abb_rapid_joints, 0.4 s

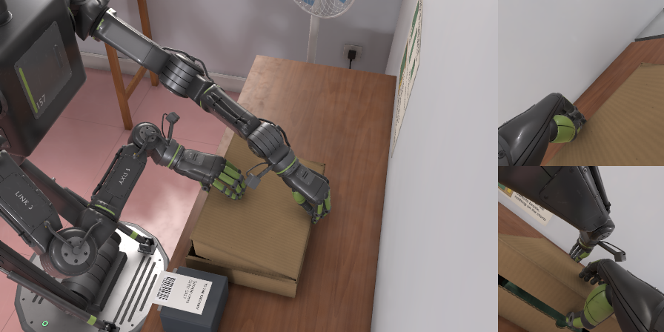R joints 45 19 -77 112 -12 -89 77, 485 0 104, 42 1 -91, 91 0 42, 69, tips 15 5 124, 21 89 125, 4 90 125, -13 90 122, -27 90 109. L joints 58 1 -53 46 22 -46 28, 695 3 59, 17 -3 -98, -95 26 -17, 0, tips 12 -60 117, 20 -54 126, 3 -52 125, -12 -46 121, -28 -49 109. Torso joints 410. Base. Camera 734 -757 1041, -17 66 -73, 97 25 0
T_ROB_R: MoveAbsJ [45.0,18.8,-76.9,111.9,-12.3,-89.5,77.3], vmax, fine, tool0;
T_ROB_R: g_MoveTo 69.4;
T_ROB_R: Set_thumb [14.9,5.1,124.4];
T_ROB_R: Set_index [21.3,89.1,125.4];
T_ROB_R: Set_middle [4.5,89.7,125.3];
T_ROB_R: Set_ring [-12.8,89.7,121.7];
T_ROB_R: Set_little [-27.1,90.2,108.8];
T_ROB_L: MoveAbsJ [58.0,0.7,-53.2,46.3,22.3,-46.4,27.9], vmax, fine, tool0;
T_ROB_L: g_MoveTo 0.0;
T_ROB_L: Set_thumb [12.5,-59.7,116.7];
T_ROB_L: Set_index [19.6,-53.6,125.9];
T_ROB_L: Set_middle [2.7,-52.0,125.0];
T_ROB_L: Set_ring [-12.2,-46.3,121.1];
T_ROB_L: Set_little [-28.0,-48.8,109.3];
Set_torso [409.8];
Set_base [0.0,0.0,0.0];

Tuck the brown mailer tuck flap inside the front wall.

T_ROB_R: MoveAbsJ [43.8,19.4,-78.2,111.5,-15.8,-88.0,78.9], vmax, fine, tool0;
T_ROB_R: g_MoveTo 52.8;
T_ROB_R: Set_thumb [16.9,14.0,124.4];
T_ROB_R: Set_index [21.2,88.7,125.4];
T_ROB_R: Set_middle [4.5,89.6,125.3];
T_ROB_R: Set_ring [-12.7,89.1,121.7];
T_ROB_R: Set_little [-27.3,91.5,108.8];
T_ROB_L: MoveAbsJ [57.8,0.7,-53.2,46.5,22.3,-46.7,28.0], vmax, fine, tool0;
T_ROB_L: Set_thumb [13.2,-45.7,120.6];
T_ROB_L: Set_index [22.5,-51.6,125.5];
T_ROB_L: Set_middle [3.4,-51.5,125.3];
T_ROB_L: Set_ring [-11.6,-46.5,121.3];
T_ROB_L: Set_little [-27.9,-48.8,109.3];
Set_base [-0.2,0.1,0.0];
